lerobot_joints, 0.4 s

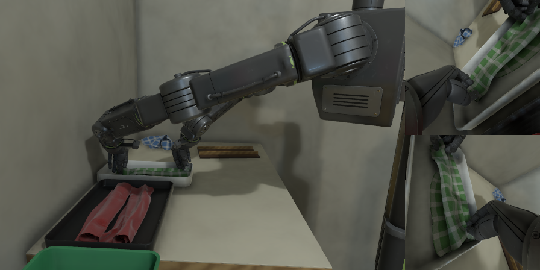R joints 77 -9 -113 64 49 -81 99, 538 68 31, -6 -20 -98, 96 -27 0, 0, tips 14 37 103, 17 48 106, 3 44 104, -11 41 103, -23 42 92. L joints 67 27 -84 36 118 -45 -71, 674 219 28, 11 2 -99, -53 85 -4, 0, tips 14 -38 102, 18 -49 105, 4 -47 104, -11 -45 102, -23 -47 92. Torso joints 801. Base. Camera -30 826 373, 53 -82 -24, -84 -55 2
{"right_j1.pos": 76.6, "right_j2.pos": -9.1, "right_j3.pos": -113.1, "right_j4.pos": 64.1, "right_j5.pos": 49.4, "right_j6.pos": -81.2, "right_j7.pos": 99.2, "right_grip.pos": 0, "right_thumb_x.pos": 13.9, "right_thumb_y.pos": 37.1, "right_thumb_z.pos": 102.5, "right_index_x.pos": 17.4, "right_index_y.pos": 47.6, "right_index_z.pos": 105.7, "right_middle_x.pos": 2.9, "right_middle_y.pos": 44.3, "right_middle_z.pos": 103.8, "right_ring_x.pos": -10.8, "right_ring_y.pos": 41.3, "right_ring_z.pos": 102.6, "right_little_x.pos": -23.0, "right_little_y.pos": 42.4, "right_little_z.pos": 92.0, "left_j1.pos": 67.3, "left_j2.pos": 26.5, "left_j3.pos": -84.3, "left_j4.pos": 35.9, "left_j5.pos": 117.9, "left_j6.pos": -44.8, "left_j7.pos": -70.6, "left_grip.pos": 0, "left_thumb_x.pos": 13.9, "left_thumb_y.pos": -37.9, "left_thumb_z.pos": 101.7, "left_index_x.pos": 17.6, "left_index_y.pos": -49.4, "left_index_z.pos": 104.8, "left_middle_x.pos": 4.0, "left_middle_y.pos": -47.1, "left_middle_z.pos": 103.8, "left_ring_x.pos": -10.6, "left_ring_y.pos": -45.3, "left_ring_z.pos": 102.2, "left_little_x.pos": -23.4, "left_little_y.pos": -46.5, "left_little_z.pos": 91.7, "t1.pos": 800.6, "forward.pos": 0.0, "left.pos": 0.0, "turn_left.pos": 0.0}

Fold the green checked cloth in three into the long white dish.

{"right_j1.pos": 79.3, "right_j2.pos": -9.1, "right_j3.pos": -114.0, "right_j4.pos": 65.7, "right_j5.pos": 52.5, "right_j6.pos": -81.7, "right_j7.pos": 99.4, "right_grip.pos": 0, "right_thumb_x.pos": 14.7, "right_thumb_y.pos": 52.0, "right_thumb_z.pos": 95.5, "right_index_x.pos": 16.6, "right_index_y.pos": 35.5, "right_index_z.pos": 101.0, "right_middle_x.pos": 3.4, "right_middle_y.pos": 41.7, "right_middle_z.pos": 102.6, "right_ring_x.pos": -10.8, "right_ring_y.pos": 41.2, "right_ring_z.pos": 102.6, "right_little_x.pos": -22.8, "right_little_y.pos": 43.2, "right_little_z.pos": 92.0, "left_j1.pos": 68.7, "left_j2.pos": 28.4, "left_j3.pos": -85.6, "left_j4.pos": 39.5, "left_j5.pos": 117.4, "left_j6.pos": -44.7, "left_j7.pos": -67.8, "left_grip.pos": 0, "left_thumb_x.pos": 15.1, "left_thumb_y.pos": -49.4, "left_thumb_z.pos": 96.5, "left_index_x.pos": 17.0, "left_index_y.pos": -39.8, "left_index_z.pos": 101.3, "left_middle_x.pos": 4.1, "left_middle_y.pos": -44.9, "left_middle_z.pos": 102.8, "left_ring_x.pos": -10.6, "left_ring_y.pos": -45.8, "left_ring_z.pos": 102.2, "left_little_x.pos": -23.3, "left_little_y.pos": -46.5, "left_little_z.pos": 91.8, "t1.pos": 787.3, "forward.pos": -0.1, "left.pos": -0.2, "turn_left.pos": 0.0}
